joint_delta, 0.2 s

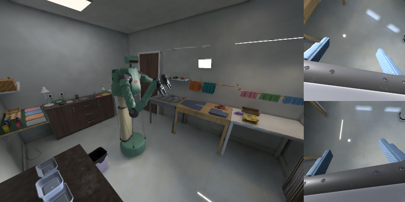R joints 39 34 -28 135 36 -116 49, 668 -202 514, 56 0 -83, 0 -100 0, 110. L joints 50 46 -43 135 46 -106 62, 667 197 514, 55 0 -83, 0 -100 0, 110. Torso joints 936. Base. Camera 963 -1460 887, -33 88 -34, 94 35 0

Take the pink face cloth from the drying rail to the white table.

R500500499501499499501500 L500501501501500501500500 B506493491
